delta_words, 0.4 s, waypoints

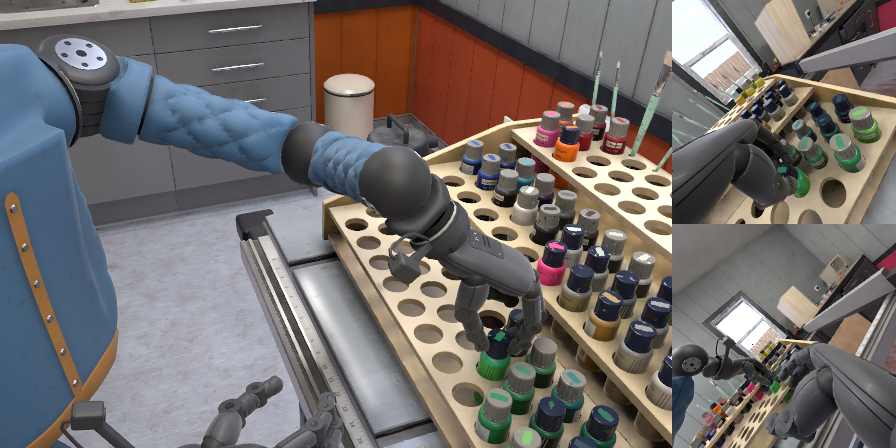R -39 490 446, 52 0 85, 85 -5 -52, 46, tips 17 16 123, 26 78 124, 6 79 124, -15 79 121. L 177 497 541, 9 100 -2, -100 9 5, 16, tips 18 -31 123, 25 -64 124, 6 -63 124, -14 -43 56. Camera 1510, 0 54 84, 100 0 0

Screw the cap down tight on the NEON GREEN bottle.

R right 0 tipaway 0 open 1t500500500i500500500m500500500r500500500 L down 6 away 2 tipnear 1 cw 33 close 15t504464483i499519493m500518492r500501500
